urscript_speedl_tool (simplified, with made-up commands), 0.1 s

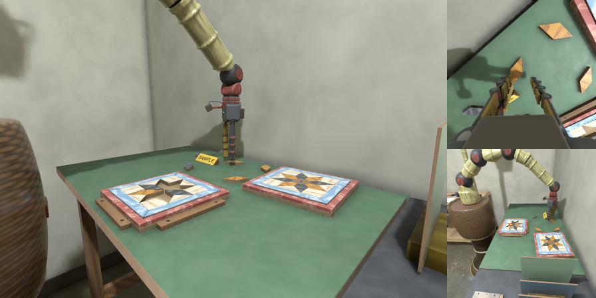R 24 190 849, -1 100 -1, 17 -1 -99, 44. Camera 1059, 0 20 98, 100 0 0

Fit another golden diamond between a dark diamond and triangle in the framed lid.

speedl(in_tool([0.040, -0.032, 0.035, 0.00, 0.03, -0.04]), a=5)
rq_move(170)
